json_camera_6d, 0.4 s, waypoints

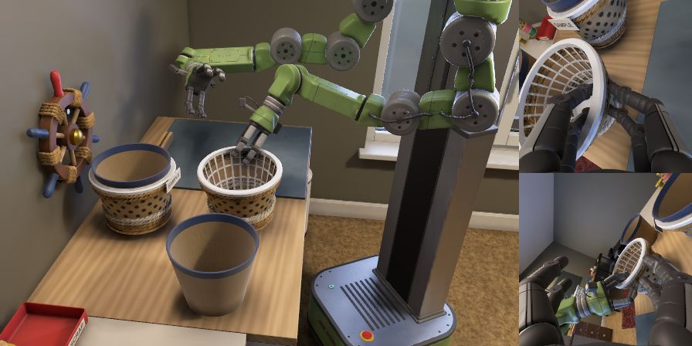R -147 -215 1342, 29 54 -79, -46 80 38, 104, tips 19 -60 147, 18 61 146, -18 60 146, -18 -60 146. L -52 -46 1332, -55 83 3, -12 -11 99, 4, tips 19 9 144, 18 -11 146, -18 -7 146, -18 7 146. Base. Camera 1613, 2 -85 -53
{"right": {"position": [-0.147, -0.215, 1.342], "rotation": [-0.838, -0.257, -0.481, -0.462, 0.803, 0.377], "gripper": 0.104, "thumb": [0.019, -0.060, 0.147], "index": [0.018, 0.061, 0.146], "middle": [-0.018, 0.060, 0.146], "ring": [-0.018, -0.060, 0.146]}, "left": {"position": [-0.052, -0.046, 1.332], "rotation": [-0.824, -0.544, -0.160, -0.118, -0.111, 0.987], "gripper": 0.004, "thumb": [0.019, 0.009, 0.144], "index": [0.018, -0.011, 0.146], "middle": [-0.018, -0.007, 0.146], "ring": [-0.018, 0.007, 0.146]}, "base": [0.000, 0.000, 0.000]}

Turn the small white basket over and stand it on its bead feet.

{"right": {"position": [-0.147, -0.216, 1.342], "rotation": [-0.838, -0.257, -0.481, -0.462, 0.803, 0.377], "gripper": 0.104, "thumb": [0.019, -0.061, 0.147], "index": [0.018, 0.060, 0.146], "middle": [-0.018, 0.060, 0.146], "ring": [-0.018, -0.060, 0.146]}, "left": {"position": [-0.052, -0.041, 1.335], "rotation": [-0.823, -0.547, -0.154, -0.117, -0.102, 0.988], "gripper": 0.000, "thumb": [0.019, -0.005, 0.137], "index": [0.018, 0.017, 0.130], "middle": [-0.018, 0.020, 0.130], "ring": [-0.018, -0.019, 0.131]}, "base": [0.000, 0.000, 0.000]}
